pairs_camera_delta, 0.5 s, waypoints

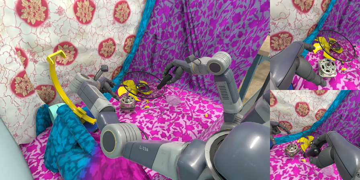R 145 -50 832, -53 65 55, -29 -75 60, 22, tips 15 27 124, 24 64 125, 6 63 125, -10 43 56, -21 38 54. L -100 7 918, 63 51 59, 28 56 -78, 96, tips 15 12 123, 24 -105 124, 6 -106 125, -10 -41 65, -22 -39 59. Camera 675, -2 -81 -59

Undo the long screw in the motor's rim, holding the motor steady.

R: position x=-12 y=+2 z=+4 grip=-15 thumb thumb_x=+2 thumb_y=+13 thumb_z=-4 index index_x=-1 index_y=-8 index_z=-2 middle middle_x=+0 middle_y=-5 middle_z=-2 ring ring_x=+0 ring_y=+0 ring_z=-1 little little_x=+1 little_y=+0 little_z=+0 | L: position x=+12 y=+9 z=+11 grip=-4 thumb thumb_x=+0 thumb_y=-6 thumb_z=+2 index index_x=+0 index_y=+3 index_z=+1 middle middle_x=+0 middle_y=+3 middle_z=+0 ring ring_x=+0 ring_y=+1 ring_z=+2 little little_x=+1 little_y=+0 little_z=+0
